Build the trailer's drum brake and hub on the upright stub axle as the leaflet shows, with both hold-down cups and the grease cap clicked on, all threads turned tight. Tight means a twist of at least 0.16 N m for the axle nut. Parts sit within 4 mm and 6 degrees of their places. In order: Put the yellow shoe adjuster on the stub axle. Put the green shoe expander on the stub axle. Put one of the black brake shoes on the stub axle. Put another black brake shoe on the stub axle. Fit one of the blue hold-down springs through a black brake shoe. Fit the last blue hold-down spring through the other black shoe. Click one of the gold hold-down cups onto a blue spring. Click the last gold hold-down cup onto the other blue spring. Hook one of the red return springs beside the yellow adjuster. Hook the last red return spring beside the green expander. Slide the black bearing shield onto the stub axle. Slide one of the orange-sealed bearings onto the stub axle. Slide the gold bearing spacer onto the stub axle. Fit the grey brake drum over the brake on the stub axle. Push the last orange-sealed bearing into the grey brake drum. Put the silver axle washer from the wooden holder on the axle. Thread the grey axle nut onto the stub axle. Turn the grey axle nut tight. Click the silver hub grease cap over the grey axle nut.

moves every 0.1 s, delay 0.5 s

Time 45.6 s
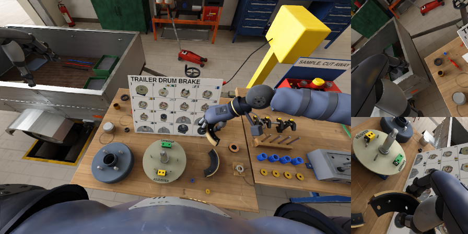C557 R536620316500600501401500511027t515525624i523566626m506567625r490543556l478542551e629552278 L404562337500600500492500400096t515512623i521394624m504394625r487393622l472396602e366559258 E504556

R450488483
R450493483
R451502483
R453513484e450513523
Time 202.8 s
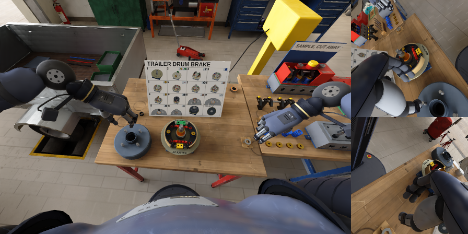C557 R590617305500600500404500471025t515526625i523566625m506567626r490540566l479539560e640554244 L455602314500600500400500506043t515482624i523424625m507424626r490460566l478460559e371548267 E493556

R500501498 L500501498
R500507499e500508500 L500507499e500508500
R500516501e500516500 L500516501e500516500
R500522501e500520501 L500522501e500521500
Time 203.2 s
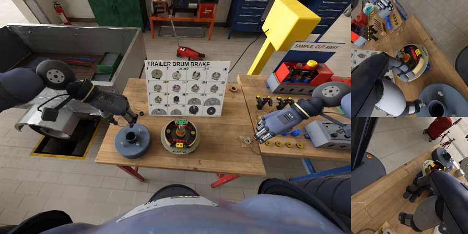C557 R590617305500600500404500471025t515526625i523566625m506567626r490540566l479539560e640554244 L455602314500600500400500506043t515482624i523424625m507424626r490460566l478460559e371548267 E493556

R500526501e500520501 L500526501e500523501
R500524500e500520501 L500524500e500521500
R500519500e500519500 L500519500e500519500
R500518500e500518499 L500517499e500518500
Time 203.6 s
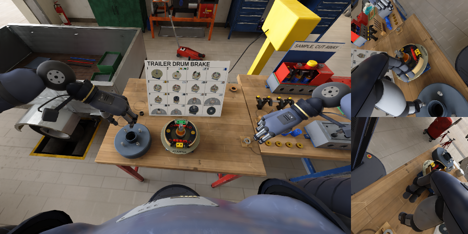C556 R589618305500600500404500471025t515526625i523566625m506567626r490540566l479539560e640554245 L455603314500600500400500506043t515482624i523424625m507424626r490460566l478460559e371548268 E493556

R500515500e500516499 L500515500e500515499
R500514500e500515500 L500515500e501514500
R500516500e500517499 L500517500e500517500
R500517500e500518500 L500516500e501517500
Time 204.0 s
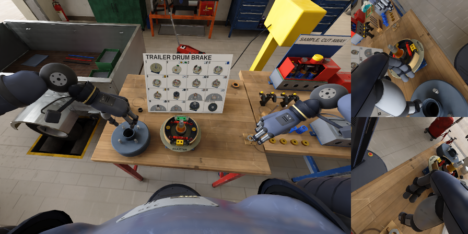C557 R589619305500600500404500471025t515526625i523566625m506567626r490540566l479539560e640554245 L455604314500600500400500506043t515482624i523424625m507424626r490460566l478460559e371549268 E493556

R501514500e500518499 L500513500e500517500
R500508499e500515498 L500508500e500513500
hold
R500500500
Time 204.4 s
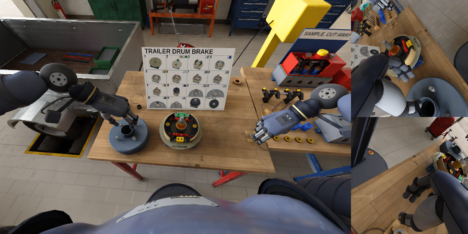C557 R589619305500600500404500471025t515526625i523566625m506567626r490540566l479539560e640554245 L455604314500600500400500505043t515482624i523424625m507424626r490460566l478460559e371549268 E493556

hold
hold
R499500500t500501500 L499500500t500501500m500499500
R493496499499500502500t500493500i500509500m500508500 L495497498500497496500t500509500i500491500m500491500
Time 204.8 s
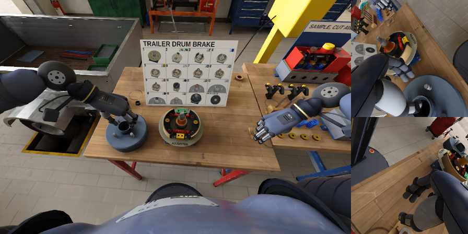C557 R590618305500600500404500471025t515526625i523566625m506567626r490540566l479539560e640554244 L455603314500600500400500506043t515482624i523424625m507424626r490460566l478460559e371549267 E493556

R485491499499500503500t500484500i500517500m500517500 L487496496500493491500t500517500i500483500m500483500
R472488498499500504500t500476500i500524500m500524500 L472505493500490486500t500517500i500482500m500483500
R460488498498500505500t500478500i500521500m500521500 L460515491501487482500t500512500
R452489498498500505500t500486499 L456521498502485480500
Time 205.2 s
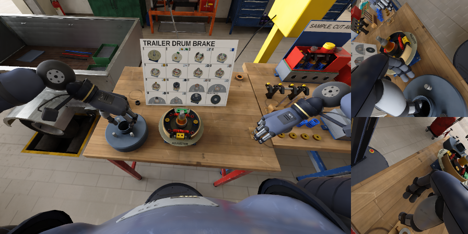C557 R590617305500600500404500471025t515526625i523566625m506567626r490540566l479539560e640554244 L455602314500600500400500506043t515482624i523424625m507424626r490460566l478460559e371549267 E493556

R450491498498500504500 L459523506503485480500i500499500
R450493498499501505500 L471521509503488485500
R450494499499501505500 L483516507503492490500
R450494499499500505500 L493509504502496495500
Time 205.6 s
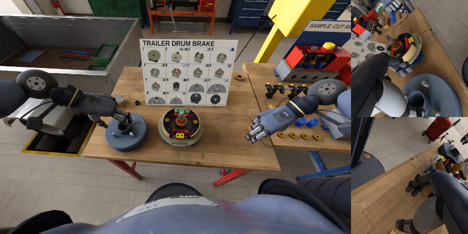C557 R580614304495600498405494471062t515509625i523586626m506586626r490540566l479539560e640554247 L447603312516599501401516494075t515498625i524407626m507408626r490460566l478460559e366551256 E493556

R449494499499500505500
R449494500499500505500
R449495501499500505500e480492545
R449495503499501505500e476491547
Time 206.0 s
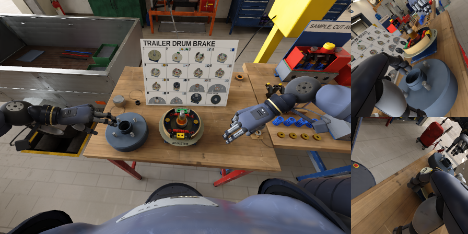C557 R558610303488599496405488472080t515499624i523595626m506594626r490540566l479539560e639552258 L433612314540591510412541476081t515502625i524405626m507406626r490460566l478460559e364555237 E493556

R449495505499501505500e473493546
R449496507499501505500e468497545
R449497509499500505500e466497543
R450497512499500506500e463500539
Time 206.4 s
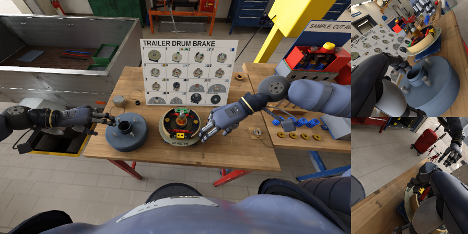C556 R535607303482598494406481471080t515499624i523595626m506594626r490540566l479539560e634550276 L432613315542590512414544475081t515502625i524405626m507406626r490460566l478460559e363555237 E493556

R451497516500501506500
R452498519500501505500
R452500521499501505500
R453502523499501505500e460512525
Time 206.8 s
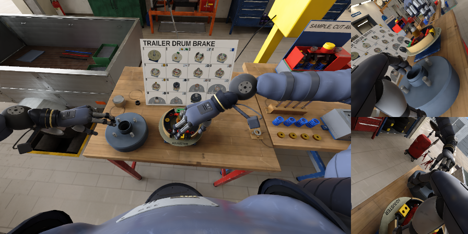C557 R512605305475597492407474473080t515499624i523595626m506594626r490540566l479539560e622546297 L432613315542590512414544475081t515501625i524405626m507406626r490460566l478460559e363555237 E493556

R455505525499500505500e462515520
R459512524499500505500
R465518522499501506500
R479520515500501505500
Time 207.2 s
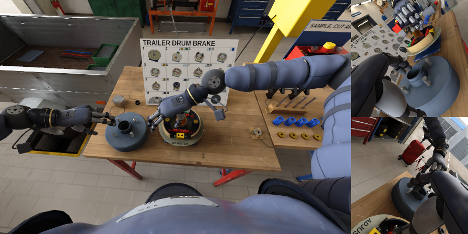C557 R491603312468594490410467473080t515499624i523595626m506594626r490540566l479539560e605547313 L432613315542590512414544475081t515502625i524405626m507406626r490460566l478460559e363555236 E493556

R491519508500501503500
R498511503
hold
hold
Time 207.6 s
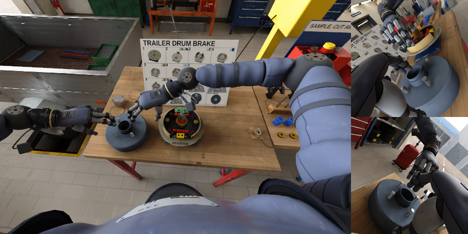C557 R471607322462592487412460474080t515499624i523595626m506594626r490540566l479539560e588555322 L432613315542590512414544475081t515501625i524405626m507406626r490460566l478460559e364555236 E493556

hold
hold
hold
R501500500
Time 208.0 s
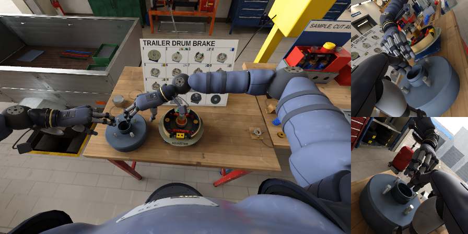C557 R467613325458590487414456475080t515499624i523595626m506594626r490540566l479539560e582565323 L432613315542590512414544475081t515501625i524405626m507406626r490460566l478460559e363555236 E493556

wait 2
R496502499 L505502501
R492504497 L509504503
R491507497 L509507503
R492510498 L507509502
R496510499 L504510501
R499509500 L502509500
